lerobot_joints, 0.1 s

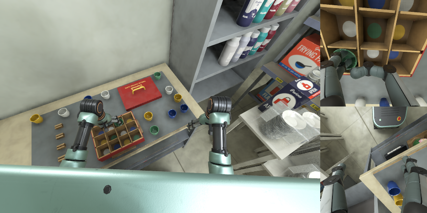R joints -1 -5 112 -6 -111 -92, 401 -216 971, 0 0 -100, 0 100 0, 126, tips 0 -75 146, 12 74 147, -12 74 147. L joints -3 15 103 13 -99 -57, 405 317 920, 1 3 -100, -50 86 2, 20, tips 0 -26 100, 12 -67 146, -12 -60 146. Torso joints 892. Base. Camera 121 3 1639, 52 2 -85, 4 -100 0
{"right_j1.pos": -1.0, "right_j2.pos": -5.3, "right_j3.pos": 111.9, "right_j4.pos": -5.6, "right_j5.pos": -110.9, "right_j6.pos": -92.1, "right_grip.pos": 100, "right_thumb_x.pos": 0.0, "right_thumb_y.pos": -74.9, "right_thumb_z.pos": 145.6, "right_index_x.pos": 11.5, "right_index_y.pos": 73.7, "right_index_z.pos": 146.7, "right_middle_x.pos": -11.5, "right_middle_y.pos": 73.7, "right_middle_z.pos": 146.7, "left_j1.pos": -2.8, "left_j2.pos": 14.9, "left_j3.pos": 102.9, "left_j4.pos": 13.3, "left_j5.pos": -99.0, "left_j6.pos": -56.8, "left_grip.pos": 16, "left_thumb_x.pos": 0.0, "left_thumb_y.pos": -26.4, "left_thumb_z.pos": 99.8, "left_index_x.pos": 11.5, "left_index_y.pos": -66.6, "left_index_z.pos": 146.1, "left_middle_x.pos": -11.5, "left_middle_y.pos": -59.6, "left_middle_z.pos": 146.4, "t1.pos": 892.2, "forward.pos": 0.0, "left.pos": 0.0, "turn_left.pos": 0.0}

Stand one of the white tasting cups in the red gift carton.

{"right_j1.pos": -1.0, "right_j2.pos": -5.3, "right_j3.pos": 111.9, "right_j4.pos": -5.6, "right_j5.pos": -110.9, "right_j6.pos": -92.1, "right_grip.pos": 100, "right_thumb_x.pos": 0.0, "right_thumb_y.pos": -74.9, "right_thumb_z.pos": 145.6, "right_index_x.pos": 11.5, "right_index_y.pos": 73.6, "right_index_z.pos": 146.8, "right_middle_x.pos": -11.5, "right_middle_y.pos": 73.6, "right_middle_z.pos": 146.8, "left_j1.pos": -2.8, "left_j2.pos": 15.1, "left_j3.pos": 103.1, "left_j4.pos": 13.4, "left_j5.pos": -99.2, "left_j6.pos": -56.7, "left_grip.pos": 16, "left_thumb_x.pos": 0.0, "left_thumb_y.pos": -25.8, "left_thumb_z.pos": 98.8, "left_index_x.pos": 11.5, "left_index_y.pos": -66.7, "left_index_z.pos": 146.1, "left_middle_x.pos": -11.5, "left_middle_y.pos": -59.3, "left_middle_z.pos": 146.4, "t1.pos": 892.2, "forward.pos": -0.1, "left.pos": 0.0, "turn_left.pos": 0.0}
